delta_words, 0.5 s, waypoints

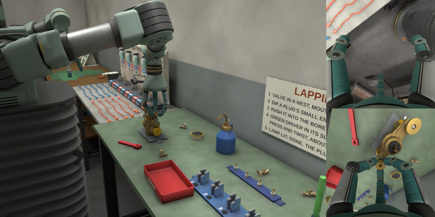R -37 353 987, 0 100 0, 84 0 54, 18, tips 0 -17 147, 14 8 146, -16 8 147. L -462 247 1295, 0 100 0, 43 0 -90, 142, tips 0 82 147, 71 -41 147, -71 -41 147. Base. Camera 468, -1 32 95, 100 3 0

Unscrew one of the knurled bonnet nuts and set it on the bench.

R right 12 up 38 near 12 cw 49 close 15t501514492i486489491m515488490 L right 0 B500500500
